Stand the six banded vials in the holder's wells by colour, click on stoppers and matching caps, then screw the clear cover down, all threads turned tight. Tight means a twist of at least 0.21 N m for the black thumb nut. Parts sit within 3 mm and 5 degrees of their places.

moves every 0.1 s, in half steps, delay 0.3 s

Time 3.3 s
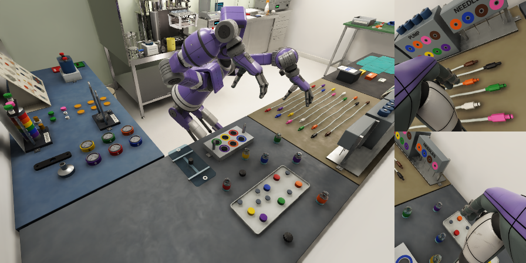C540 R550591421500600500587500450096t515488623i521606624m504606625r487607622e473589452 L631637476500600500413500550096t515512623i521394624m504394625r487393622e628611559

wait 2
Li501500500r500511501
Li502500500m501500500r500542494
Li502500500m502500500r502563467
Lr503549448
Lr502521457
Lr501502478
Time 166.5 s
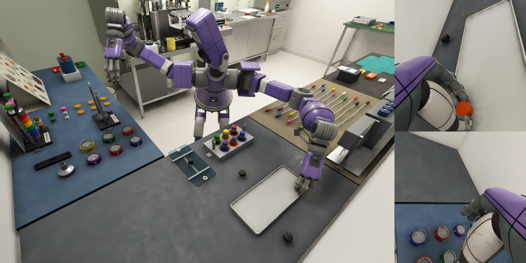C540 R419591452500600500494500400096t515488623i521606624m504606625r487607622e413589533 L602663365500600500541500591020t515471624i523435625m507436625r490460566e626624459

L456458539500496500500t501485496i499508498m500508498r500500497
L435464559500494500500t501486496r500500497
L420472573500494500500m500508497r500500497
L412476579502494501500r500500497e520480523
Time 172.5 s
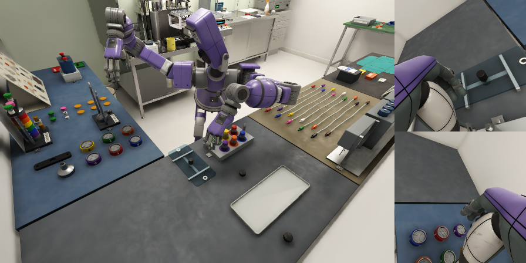C540 R419591451500600500494500400096t515488623i521606624m504606625r487607622e413589533 L516643398500600501569499573044t515483625i524424625m506424625r490460566e600611446

L462520480497520501500
L484512491
hold
hold
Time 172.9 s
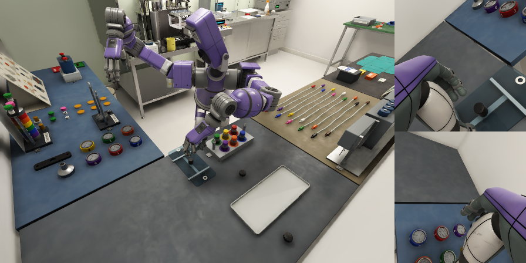C540 R419591451500600500494500400096t515488623i521606624m504606625r487607622e413589533 L499645389500600501589500546044t515483625i524424625m506423625r490460566e578615441

hold
L497516503501500498500t500493499i500504500m500505500
L493534508
L492548512i500504500m500505500
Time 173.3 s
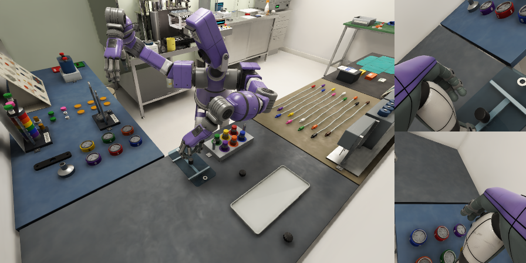C540 R419591452500600500494500400096t515488623i521606624m504606625r487607622e413589533 L497646388499600500590501543044t515483625i524424625m506423625r490460566e576616441

L495552509t499500500i499500500m500501500
L496548505t500496500i499502500m500502500r500500499
L497536501t500500501i500501500r500499500e506512500
L500518500t500498500i500501500r500499500
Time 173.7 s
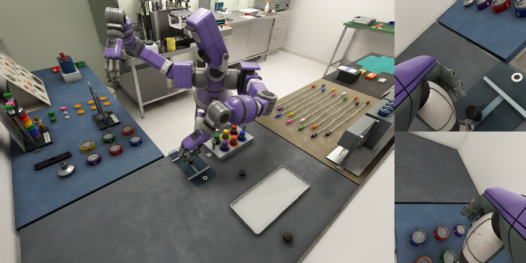C540 R419591452500600500494500400096t515488623i521606624m504606625r487607622e413589533 L496654389500600500590500543033t516477624i524428625m506429625r490460566e576619441

Lt500491498i500505499m500505498r500500498
Lt500498500i500499500m500501500r500501500
L500500500t500502501i500500501m500499501
Lt500501501i500500501m500500501r500500501
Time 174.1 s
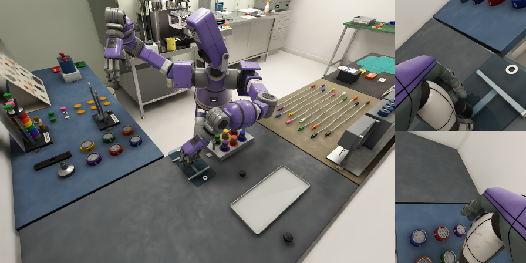C540 R419591452500600500494500400096t515488623i521606624m504606625r487607622e413589533 L495660390500600500590500543030t515475624i524429625m506430625r490459566e578622440

Lt500496500i500504500m500504500
Lt500495500i500506500m500505500
Lt500495500i500505500m500505500
Lt500496500i500505500m500505500
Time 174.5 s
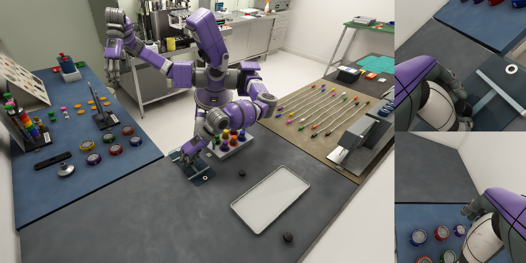C540 R419591451500600500494500400096t515488623i521606624m504606625r487607622e413589533 L495660390500600500590500543026t515473625i524431626m506432625r490460566e578622440

Lt499500500i500506500m500505500
Lt500497499i500502499m500501499
Lt501489497i499503499m500503498r500500499
Lt502482494i499505498m499505497r500500497
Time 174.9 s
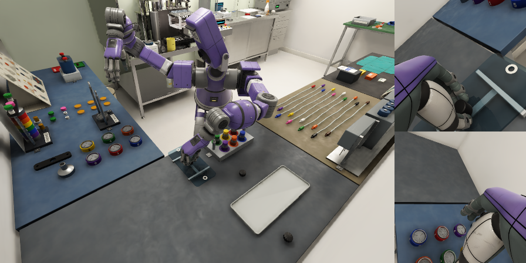C540 R419591452500600500494500400096t515488623i521606624m504606625r487607622e413589533 L495660390500600500590500543017t515469625i524437626m506437626r490460566e578622440

Lt502482494i499508498m499507497
Li499509497m500508497r500500497
Lt501484495m500508497r500500497
hold
Lr500500497
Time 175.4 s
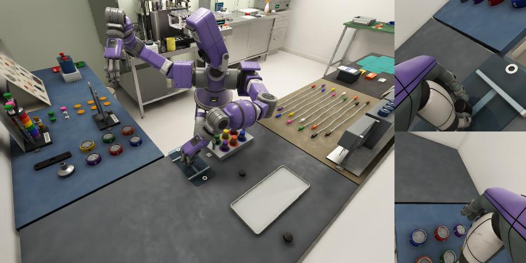C540 R419591451500600500494500400096t515488623i521606624m504606625r487607622e413589533 L495660390500600500590500543014t516467624i524437626m506438625r490460563e578622440

hold
L500496500r500499497
L500474500
L499448502
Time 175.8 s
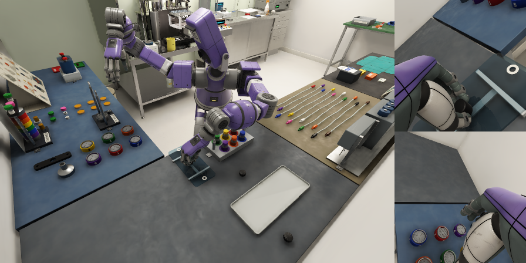C540 R419591451500600500494500400096t515488623i521606624m504606625r487607622e413589533 L495660390500600500590500543014t515467624i524437625m506439625r490460559e578622440

L501422503500496500500r500499499
L508412507500488500500
L520420517500472500500
L532444525500458500500r500499499e548448515
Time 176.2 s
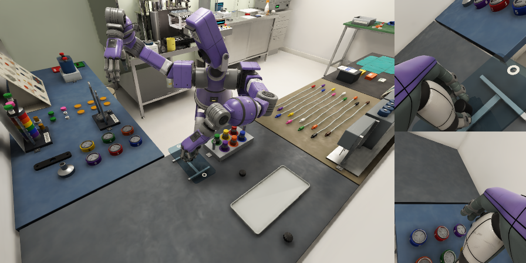C540 R419591451500600500494500400096t515488623i521606624m504606625r487607622e413589533 L495653390500600500590500543014t515467624i524437625m506439625r490459557e577620441

L542468532500450500500
L547482536500450500500
L553492540500448500500
L553496540500448500500
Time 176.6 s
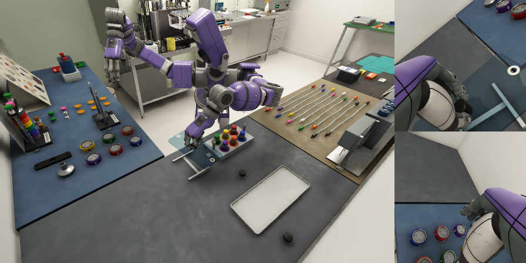C540 R419591451500600500494500400096t515488623i521606624m504606625r487607622e413589533 L500639394500600500578500562014t515467624i524437625m506439625r490457556e581610443

L552498541500448500500
L551498539502448501500e531470520
L551496539502448501500e525468520
L551496539501448498500
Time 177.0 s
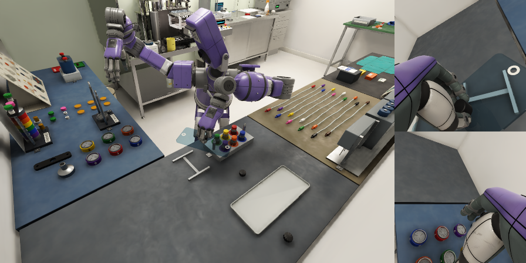C540 R419591451500600500494500400096t515488623i521606624m504606625r487607622e413589533 L511637402500600499550501586014t515467624i524437625m506439625r490457556e593603446

L551498539501450498500e516492509
L553498540502448501500e513498506
L553498540502448501500e512494508
L550496541500450500500
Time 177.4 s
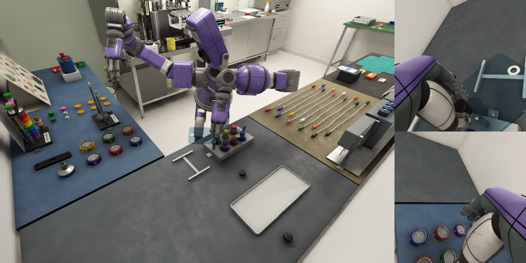C540 R419591452500600500494500400096t515488623i521606624m504606625r487607622e413589533 L522637410500600499515501599014t515467624i524437625m506439625r490457556e599597451

L548500540501450498500
L544504535503454499500e505478512
L534512525503466499500e505480512
L524514518502480501500e506494506
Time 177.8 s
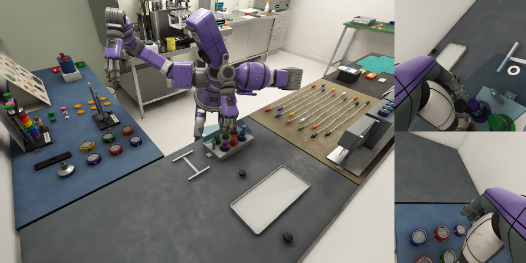C540 R419591452500600500494500400096t515488623i521606624m504606625r487607622e413589533 L533636419500600499478501598014t515467624i524438625m506439625r490457556e603596452

L512512510
L503504503501498498500
Lt503484495i498510497
hold
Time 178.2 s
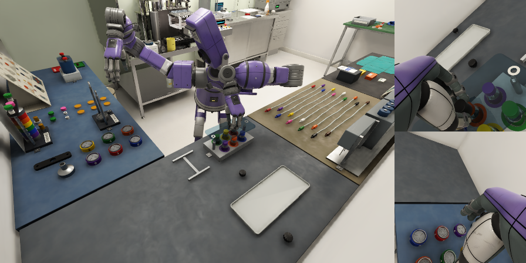C540 R419591452500600500494500400096t515488623i521606624m504606625r487607622e413589533 L540639424500600499458500591014t515467624i524438625m506439625r490457556e604593454

L500500500502498501500
L499506502502494501500
L499512502502490501500
L499514502
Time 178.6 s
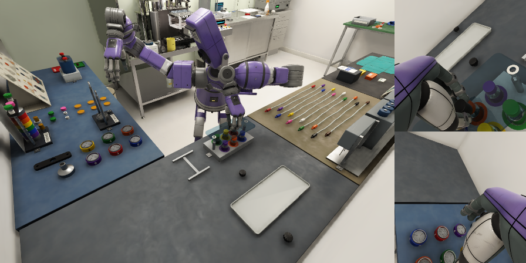C540 R419591451500600500494500400096t515488623i521606624m504606625r487607622e413589533 L540639424501600499457501591014t516467624i524438625m506439625r490457556e604593454

L499512502
L499512502
L500512500
L498512499
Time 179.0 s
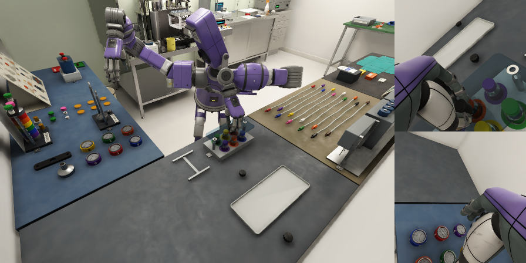C540 R419591451500600500494500400096t515488623i521606624m504606625r487607622e413589533 L540642424500600501453500588014t516467624i524438625m506439625r490457556e603594453

L500510500
L500506500
hold
L500500500
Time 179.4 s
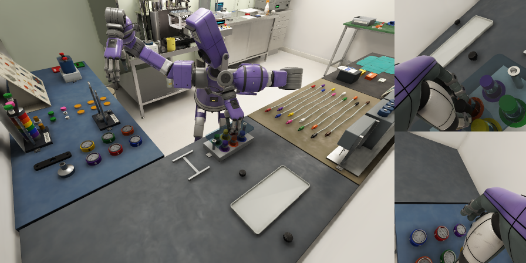C540 R419591451500600500494500400096t515488623i521606624m504606625r487607622e413589533 L539644424500600501453499588014t515467624i524438625m506439625r490457556e603595453

Lm500506498
L500500500t502487496i498507497m500505498
L500500500500498500500t500496499i499502499m500502499
Lt500501500i500499500m500499500
L500500500500498500500t500501500m500499500
Lt500502500i500498500m500498500
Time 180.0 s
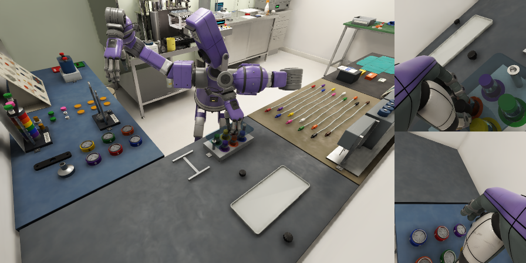C540 R419591451500600500494500400096t515488623i521606624m504606625r487607622e413589533 L540645424500600501453500588014t515467624i524437625m506439625r490457556e603596453

Lt500502500i500498500m500498500
L500496500500502500500t500506500i500495500m500494500r500501502
L501478498t500511500i500490500m500489500r500501505
L503458490t500513500i500489500m500488500r500501505
L510456461r500501506e505484510
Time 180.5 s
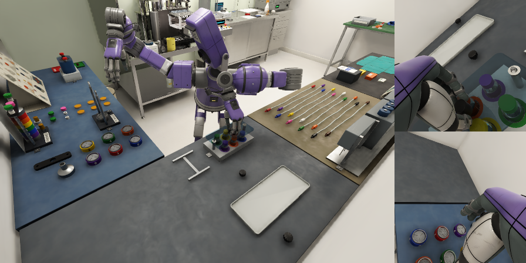C540 R419591452500600500494500400096t515488623i521606624m504606625r487607622e413589533 L540645424500600501452500588019t515470624i524435625m506436625r490457556e603596452

L518470430500498500500r500501505e505496504
L523498407r500501504e504514495
L527526393497498501500e500530485
L529540388497496501500e495534482
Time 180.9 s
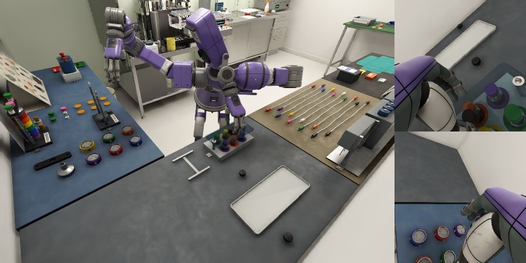C540 R419591452500600500494500400096t515488623i521606624m504606625r487607622e413589533 L540638421500600501453500588044t515483624i524423625m506424625r490459562e603593454

L528540391r500500501e488534479
L525540401498498499500e483532480
L521540414e483530482
L515538438e486526485
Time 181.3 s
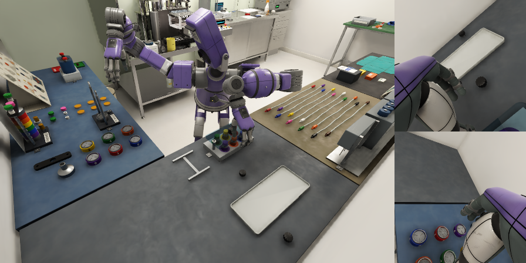C540 R419591451500600500494500400096t515488623i521606624m504606625r487607622e413589533 L546641399500600501451499587047t515484624i524423625m506423625r490460565e603598452

L508532463e494520492
L503520484497498501500
hold
hold
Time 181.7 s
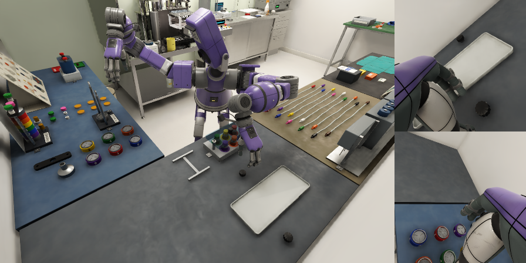C540 R419591451500600500494500400096t515488623i521606624m504606625r487607622e413589533 L550649382500600501450499587047t515484624i524423625m506423625r490460566e599604448

hold
L495514496t500497500i500503500m500503500
L490528491501502498500t500495500i500505500m500505500
L488540490t500495500i500505500m500505500
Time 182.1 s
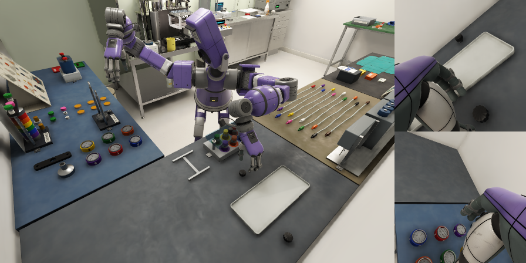C540 R419591452500600500494500400096t515488623i521606624m504606625r487607622e413589533 L551651380499600500449500586047t515484624i524423625m506423625r490460566e599606447

L490544491t500497500i500501500m500501500
L495540496t501492498i499504499m500503499r500500498
L498528499t500499500i500501500m500501500r500501500
L500516500t500493499i500504499m500504499r500500499
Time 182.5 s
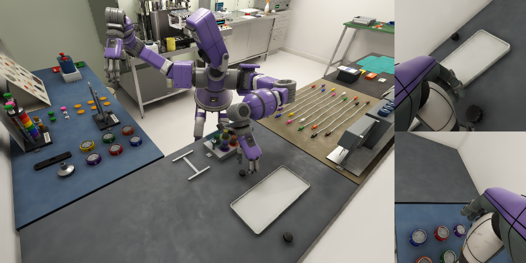C540 R419591451500600500494500400096t515488623i521606624m504606625r487607622e413589533 L549656378500600500450500587038t515480624i524427625m506427625r490460566e597608446

Lt500502501i500499501m500499501r500500501
Li500499500
hold
Lt500498500i500503500m500503500
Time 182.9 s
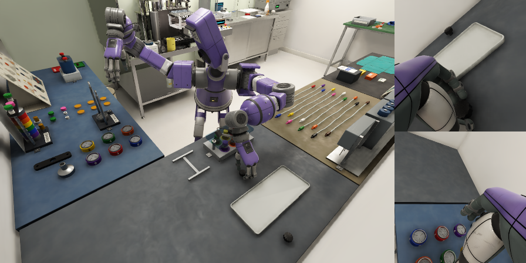C540 R419591451500600500494500400096t515488623i521606624m504606625r487607622e413589533 L548663378500600500450500587031t515476624i524430625m506429625r490460565e597612445

L500498500t500495500i500504500m500506500
L500498500500498500500t500495500i500504500
Lt500496500i500505500m500506500
Lt500496500i500504500
Lt500497499i500501500m500502499
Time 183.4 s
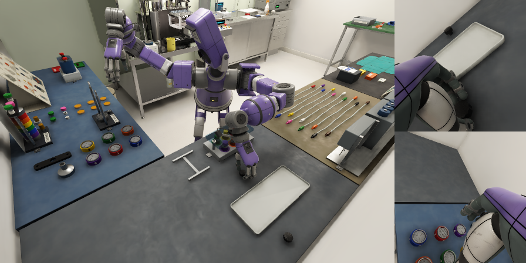C540 R419591451500600500494500400096t515488623i521606624m504606625r487607622e413589533 L548663378500600500450500587028t515475624i524431625m506431626r490460566e597612445

Lt500490497i500502499m500504498r500500498
L500496500t501483495i499506498m500507497r500500497
L499476502t501482494i499508497m500509496r500500497e497482503
L500450506500498500500t501482495i499509498m500510496r500500497e500470508
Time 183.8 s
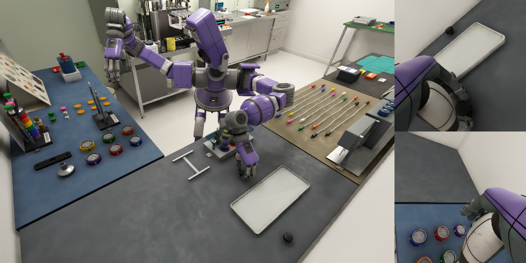C540 R419591452500600500494500400096t515488623i521606624m504606625r487607622e413589533 L549663377500600500449500586023t516473625i524434625m506435626r490460566e597612445

L504426526500488500500t501483495r500500497e500456513
L508420555500474500500r500500497
L514432588500462500500r500500497
L519456613500452500500
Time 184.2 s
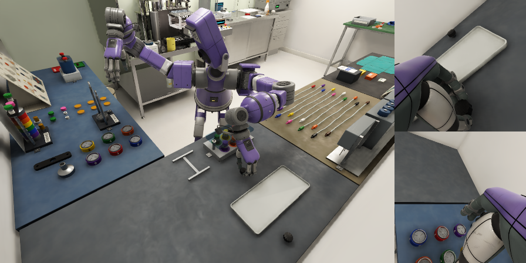C540 R419591451500600500494500400096t515488623i521606624m504606625r487607622e413589533 L549658378500600500449500586020t516470624i524435625m506435625r490460563e596608446

L523472620500450500500r500499497e520462523
L522476622503450499500e514452528
L522476624503448499500e511444533
L522476624503448499500r500499499e506434542
